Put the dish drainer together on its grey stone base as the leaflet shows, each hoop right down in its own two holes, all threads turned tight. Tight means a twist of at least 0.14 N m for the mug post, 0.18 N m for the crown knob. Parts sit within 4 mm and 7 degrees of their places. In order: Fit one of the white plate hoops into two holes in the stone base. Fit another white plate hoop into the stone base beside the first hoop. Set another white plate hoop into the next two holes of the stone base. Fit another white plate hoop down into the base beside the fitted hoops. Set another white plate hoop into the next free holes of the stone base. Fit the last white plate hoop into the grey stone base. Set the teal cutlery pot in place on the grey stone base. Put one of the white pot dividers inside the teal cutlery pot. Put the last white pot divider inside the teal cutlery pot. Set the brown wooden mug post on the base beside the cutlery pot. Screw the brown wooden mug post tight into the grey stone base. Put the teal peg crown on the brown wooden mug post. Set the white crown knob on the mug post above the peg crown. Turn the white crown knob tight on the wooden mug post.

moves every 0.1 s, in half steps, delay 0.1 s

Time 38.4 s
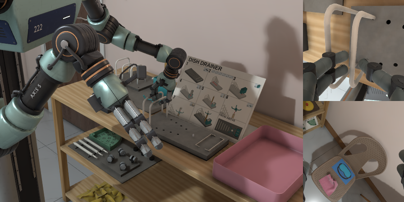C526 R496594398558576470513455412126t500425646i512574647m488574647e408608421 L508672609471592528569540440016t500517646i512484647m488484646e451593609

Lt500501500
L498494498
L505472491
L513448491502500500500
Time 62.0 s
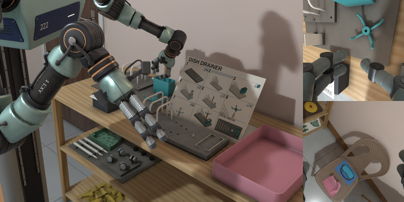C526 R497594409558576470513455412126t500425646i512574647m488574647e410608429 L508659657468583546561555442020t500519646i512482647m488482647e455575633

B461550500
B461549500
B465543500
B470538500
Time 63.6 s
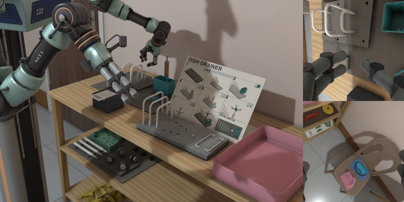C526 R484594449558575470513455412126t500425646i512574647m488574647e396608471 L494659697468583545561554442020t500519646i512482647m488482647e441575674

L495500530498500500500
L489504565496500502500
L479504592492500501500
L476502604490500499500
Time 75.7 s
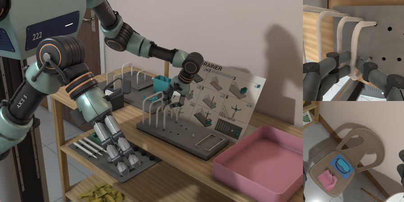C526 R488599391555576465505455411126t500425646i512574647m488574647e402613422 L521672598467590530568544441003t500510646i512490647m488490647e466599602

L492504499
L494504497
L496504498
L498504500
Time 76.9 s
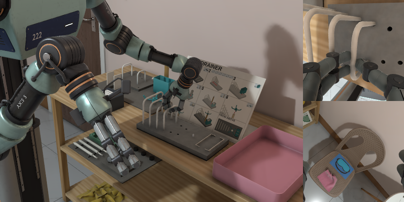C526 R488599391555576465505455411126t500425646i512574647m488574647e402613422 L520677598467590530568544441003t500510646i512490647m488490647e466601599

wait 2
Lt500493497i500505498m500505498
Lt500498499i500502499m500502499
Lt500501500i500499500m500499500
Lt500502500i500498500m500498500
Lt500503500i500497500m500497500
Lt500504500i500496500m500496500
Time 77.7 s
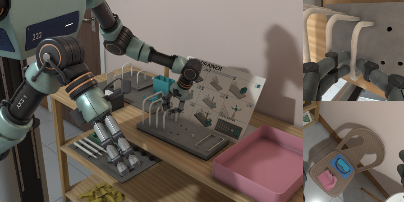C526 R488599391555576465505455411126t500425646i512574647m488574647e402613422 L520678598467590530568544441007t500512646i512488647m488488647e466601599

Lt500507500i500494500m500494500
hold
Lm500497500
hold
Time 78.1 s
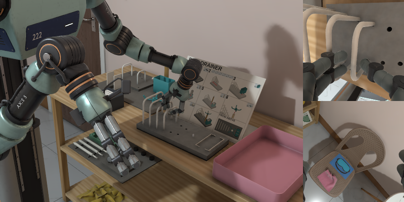C526 R488599391555576465505455411126t500425646i512574647m488574647e402613422 L520678598467590530568544441019t500519646i512483647m488482647e466601599

L500494498
L507472491
L513448489
L511434509498504500500
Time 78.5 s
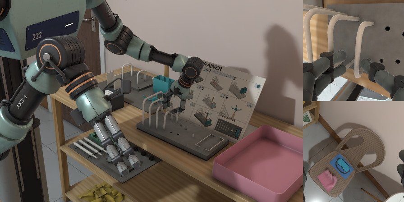C526 R488599391555576465505455411126t500425646i512574647m488574647e402613422 L522674597468590530568544441021t500519646i512482647m488482647e466601599

L502432536496506500500
L490448569502508500500
L479470594508508503500
L476482606511508505500
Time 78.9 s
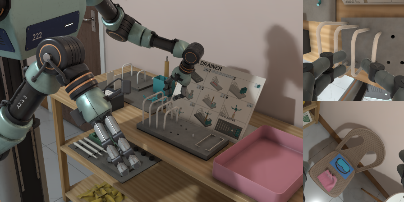C526 R488599391555576465505455411126t500425646i512574647m488574647e402613422 L522663607469590532565544438021t500519646i512482647m488482647e467591611

L478488606513508506500
L478492602513508506500
L476492602512510503500
L480496588508510503500
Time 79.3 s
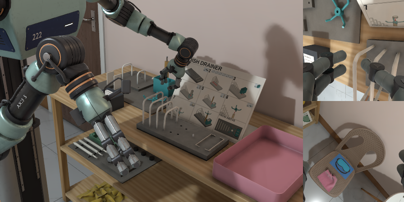C526 R488599392555576465505455411126t500425646i512574647m488574647e402613422 L517661630468585542559553439021t500519646i512482647m488482647e466578621

L484498567504508500500
L490500537
L495498511
hold
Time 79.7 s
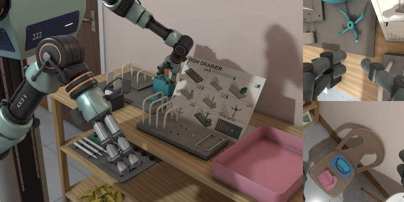C526 R488599392555575465505455411126t500425646i512574647m488574647e402613422 L515661642469584545556554438021t500519646i512482647m488482647e466570626

hold
hold
B495504500
B487511500
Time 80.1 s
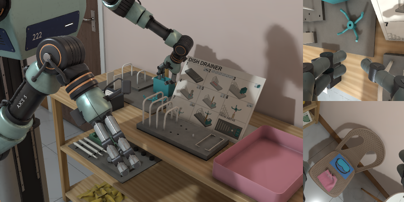C526 R488599391555576465505455411126t500425646i512574647m488574647e402613422 L515661642469584546556555438021t500519646i512482647m488482647e466570626

B478520500
B469527500
B462533501
B456538501
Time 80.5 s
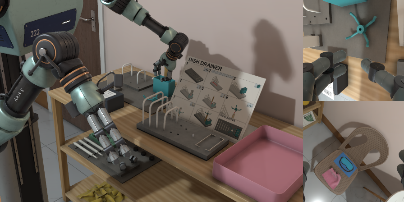C526 R482600403555576465505455411126t500425646i512574647m488574647e397613432 L509660654469583546556555438021t500519646i512482647m488482647e461569636

B452543501
B450544500
B452542500
B453541500
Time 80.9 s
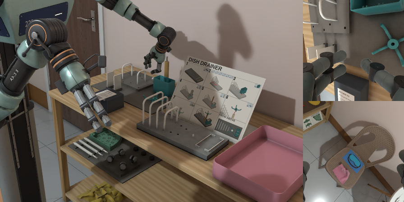C526 R471599430555575465505455411126t500425646i512574647m488574647e387613456 L497661680469584545556554438021t500519646i512482647m488482647e450569660

B456539501
B461534501
B469527500
B476521500
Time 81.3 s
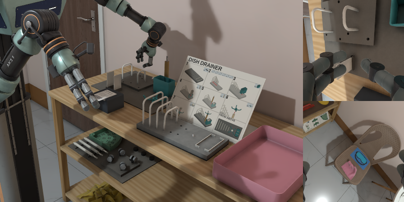C526 R461599452555575465505454411126t500425646i512574647m488574647e377613479 L487661702469584545556554438021t500519646i512482647m488482647e440570683

B486513500
hold
hold
hold
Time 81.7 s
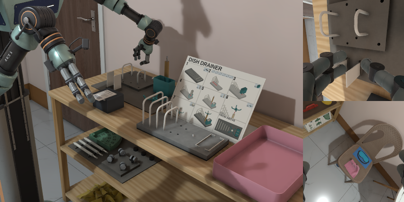C526 R458599458555575465505454411126t500425646i512574647m488574647e372613487 L484661708469584545556554438021t500519646i512482647m488482647e436569692

hold
hold
hold
hold
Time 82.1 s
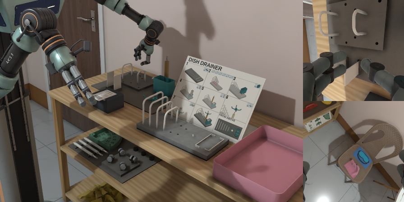C526 R459599457555576465505455411126t500425646i512574647m488574647e373613487 L485661707469584545556555438021t500519646i512482647m488482647e436570691

hold
hold
hold
L491502523
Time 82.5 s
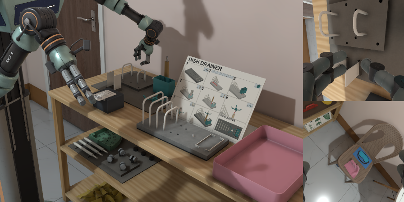C526 R459599457555576465505455411126t500425646i512574647m488574647e373613487 L485661707469584545556554438021t500519646i512482647m488482647e436570691

L484510553496498500500
L479512576494496501500
R496498502 L476510586494498501500
L475504594492498499500
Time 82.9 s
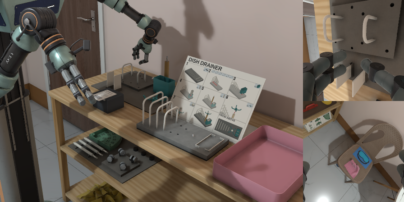C526 R459599457555576465505455411126t500425646i512574647m488574647e373613487 L482663719468585542557553437021t500519646i512482647m488482647e436567692

L473498594492496497500
L473498592491494495500
L474502588491494493500
L472514571493494493500
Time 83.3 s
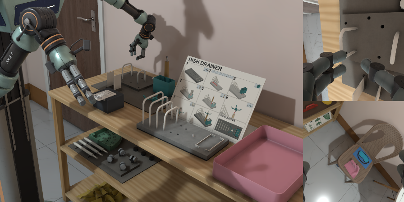C526 R459599457555576465505455411126t500425646i512574647m488574647e373613487 L477664739468588535560548436021t500519646i512482647m488482647e437565693

L473522545494492495500
L482518518
hold
hold
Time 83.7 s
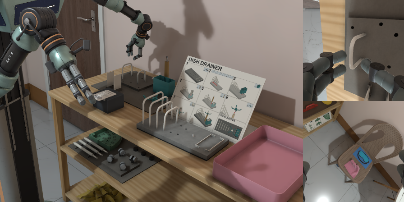C526 R459599457555576465505455411126t500425646i512574647m488574647e373613487 L473668748469590531564543437021t500519646i512482647m488482647e437571690

L498496498500500500500
hold
hold
hold
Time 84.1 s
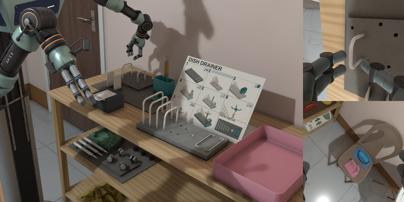C526 R459599457555576465505455411126t500425646i512574647m488574647e373613487 L473668747469590531564544437021t500519646i512482647m488482647e437571690

hold
L478514496
L462530496
L460538499
L467536504
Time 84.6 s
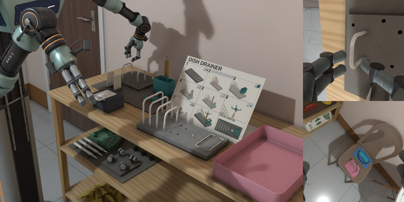C526 R459599457555576465505455411126t500425646i512574647m488574647e373613487 L469671747469590531564544437021t500519646i512482647m488482647e435573690

L475538507
L483534508
L492520503
hold
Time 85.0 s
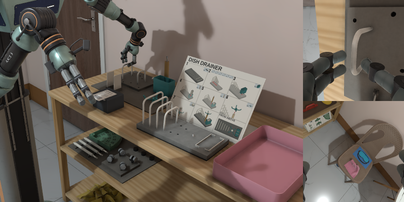C526 R459599457555576465505455411126t500425646i512574647m488574647e373613488 L464680749469590530564543437021t500519646i512482647m488482647e437580685

hold
Lt500495500i500505500m500505500
L496496500t500494500i500506500
Li500506500m500505500
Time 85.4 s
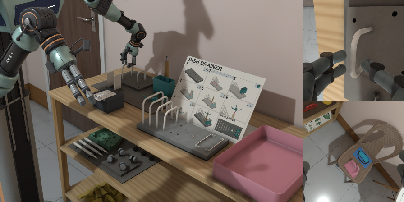C526 R459599457555576465505455411126t500425646i512574647m488574647e373613487 L464681749469590531564544437019t500519646i512482647m488483647e438581684

Lt500494500i500506500m500506500
Lt500494500i500506500m500506500
Lt500494500i500506500m500506500
Lt500498499i500503499m500502499
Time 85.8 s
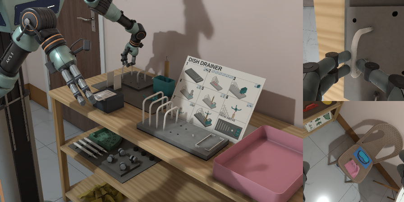C526 R459599457555576465505455411126t500425646i512574647m488574647e373613488 L464681749469590531564544437006t500512646i512489647m488489647e437581684

Lt500495497i500505497m500504498
Lt500492496i500507496m500506497
Lt500490496i500507497m500507497
hold
Li500507497
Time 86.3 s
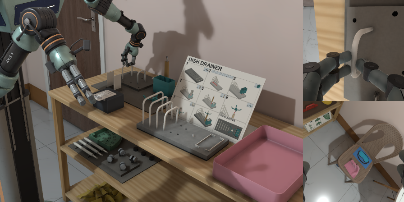C526 R459599457555576465505455411126t500425646i512574647m488574647e373613488 L464681749469590531564544437004t500511646i512490647m488490647e437581684

Lt500491496
hold
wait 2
L498472502
L500446500
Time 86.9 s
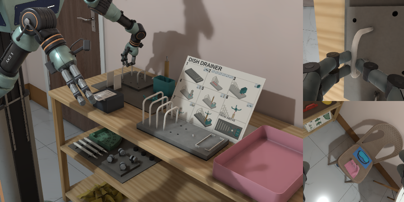C526 R459599457555576465505455411126t500425646i512574647m488574647e373613487 L464681749469590531564544437004t500511646i512490647m488490647e437581684

L502438486498496498500
L506444466496488500500
L513462435494478501500
L522478410490470503500
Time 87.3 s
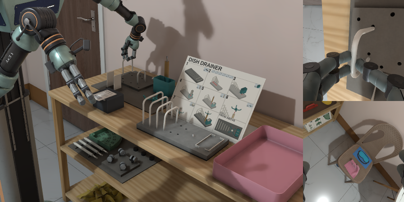C526 R459599457555575465505455411126t500425646i512574647m488574647e373613487 L465670746468590529567543439003t500511646i512490647m488490647e433566694

L522484398489468505500
L518484395491470507500
L514480393491474511500
L512478397490480513500
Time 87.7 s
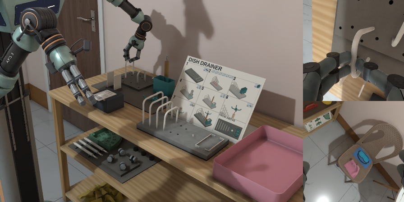C526 R459599457555576465505455411126t500425646i512574647m488574647e373613488 L470666725460591516577542452003t500511646i512490647m488490647e436561695

L516474395490486515500
L518472397490492515500
L523468400488498513500
L527466400489506511500
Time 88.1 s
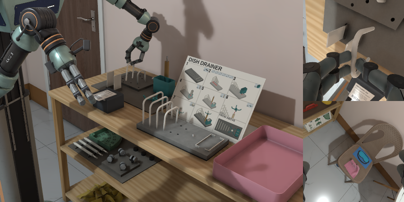C526 R459599457555576465505455411126t500425646i512574647m488574647e373613488 L473661703450586505577547457003t500511646i512490647m488490647e438564693

L527464400487514509500
L525464400485518508500
L517464403483524506500
L505462400481528504500
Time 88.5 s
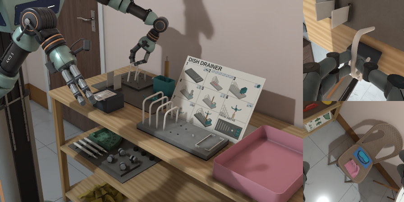C526 R459599457555576465505455411126t500425646i512574647m488574647e373613488 L479654682444583502570548447003t500511646i512490647m488490647e440572689

L483466405481530504500
L460470413479530506500
L436474424479526508500
L423476435481520512500
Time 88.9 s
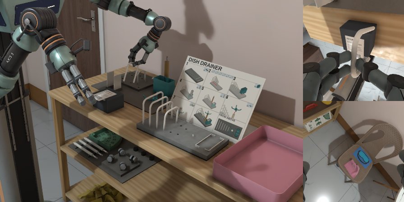C526 R459599457555576465505455411126t500425646i512574647m488574647e373613488 L477647661442582503554541427003t500511646i512490647m488490647e440575687

L425480449483514512500
L440486465487510511500
L466492482
L489496495498500504500
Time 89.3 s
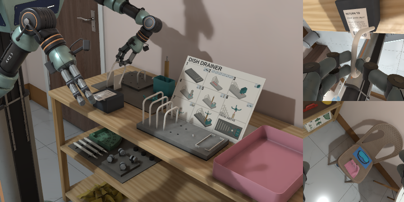C526 R459599457555576465505455411126t500425646i512574647m488574647e373613488 L462643650437577501541535416003t500511646i512490647m488490647e437570691

hold
hold
hold
L496498500
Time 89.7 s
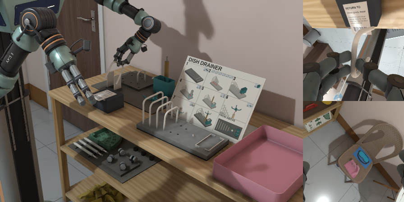C526 R459599457555576465505455411126t500425646i512574647m488574647e373613488 L461643650435576501541535416003t500511646i512490647m488490647e437571691

L494498499
hold
hold
hold
B503498498
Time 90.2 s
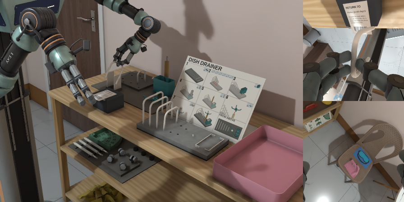C526 R459599457555576465505455411126t500425646i512574647m488574647e373613488 L461643650435576501541535416003t500511646i512490647m488490647e437570691

B510491494
L498498498 B521482487
B532473480
B541466475
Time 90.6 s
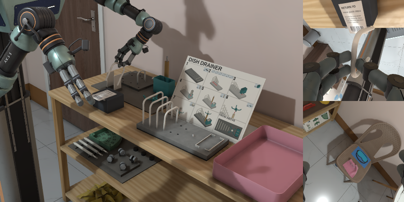C526 R458598453555575463503454411126t500425646i512574647m488574647e374613482 L464643645435576501539534415003t500511646i512490647m488490647e441570685

B546461472
B547460471
B545462472
B539467475
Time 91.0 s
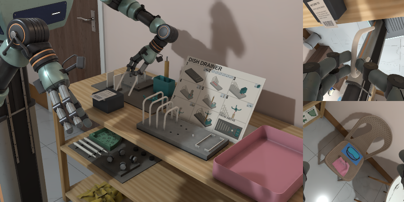C526 R459600421551576460496455411126t500425646i512574647m488574647e376613460 L480643613435576507532535412003t500511646i512490647m488490647e460570657

B531473479
B522481485
B511490493
hold
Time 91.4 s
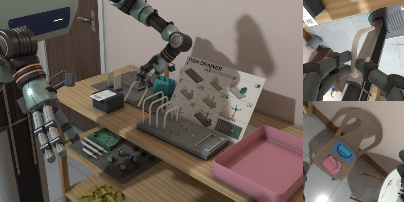C526 R457600399549576457491455411126t500425646i512574647m488574647e377613444 L490643589436576511526536410003t500511646i512490647m488490647e473569635

hold
hold
hold
hold
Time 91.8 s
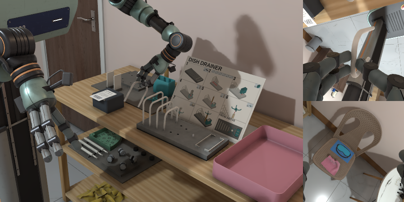C526 R456599400549575456491455411126t500425646i512574647m488574647e377613443 L490643589436576511526535410003t500511646i512490647m488490647e473570633

hold
Li500506498m500508497
hold
hold
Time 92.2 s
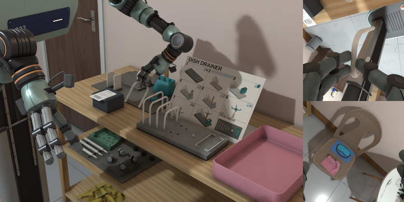C526 R457600399549576456491455411126t500425646i512574647m488574647e377613443 L490643588436576511526535410003t500511646i512490647m488490647e473570633

L524508505503494492500
L554516506506488485500
L574512504507484477500
L582506503507482473500
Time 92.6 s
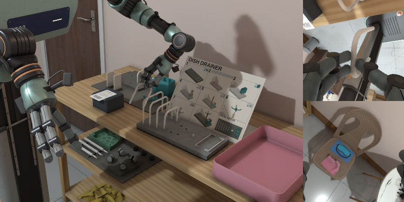C526 R457599399549576456491455411126t500425646i512574647m488574647e377613443 L496645589440579510532535412004t500511646i512490647m488490647e473573632

L582504507506480468500
L575510513508482469500
L568530522513484471500
L562550523519484474500
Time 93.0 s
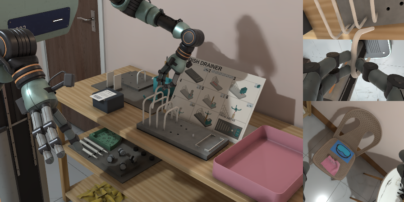C526 R457599399549576456491455411126t500425646i512574647m488574647e377613443 L514647591456590507551531420004t500511646i512490647m488490647e477572630

L548564518526482481500
L538568506530482487500
L521566490529486493500
L510554481527490497500
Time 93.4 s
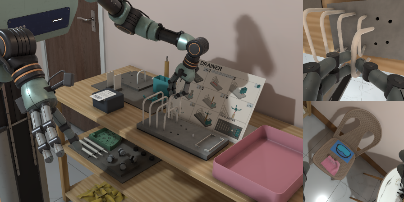C526 R457599399549576456491455411126t500425646i512574647m488574647e377613443 L526660595467593518565536433004t500511646i512490647m488490647e475589618

L500530484518494500500
L497508494
hold
hold
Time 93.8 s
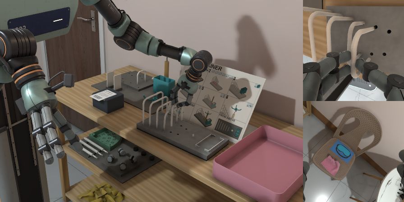C526 R457599399549576456491455411126t500425646i512574647m488574647e377613443 L528668593466590528568544441004t500510646i512490647m488490647e475598606

L498518502502504498500
L500534502502506498500
L498532500502504498500
L498518498
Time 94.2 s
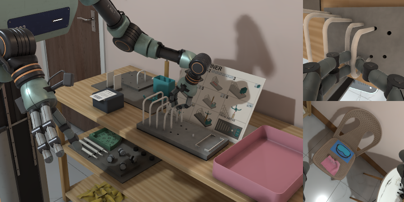C526 R457599399549576456491455411126t500425646i512574647m488574647e377613443 L528672593468590529567544440004t500510646i512490647m488490647e474600604

L496508498
L492506499
L492506499
L494504499
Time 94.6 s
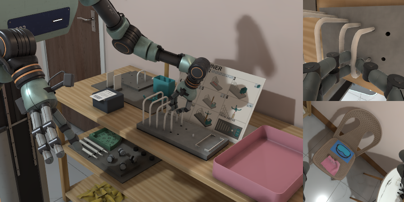C526 R457599399549576456491455411126t500425646i512574647m488574647e377613443 L527675593468590530567544440004t500510646i512490647m488490647e474601602

L496504500
L498504500
hold
hold
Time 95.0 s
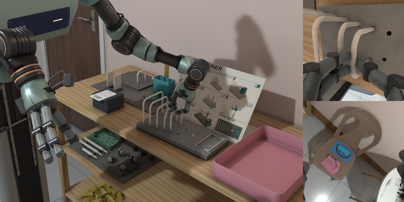C526 R457599399549576456491455411126t500425646i512574647m488574647e377613443 L527676593468590530567544440004t500510646i512490647m488490647e473602602

hold
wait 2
L500496500
hold
hold
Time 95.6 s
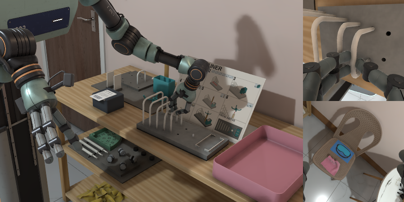C526 R457599399549576456491455411126t500425646i512574647m488574647e377613443 L527676593468590530567544440004t500510646i512490647m488490647e474602601

hold
L498504500
L498512500
L498516500
L500514500
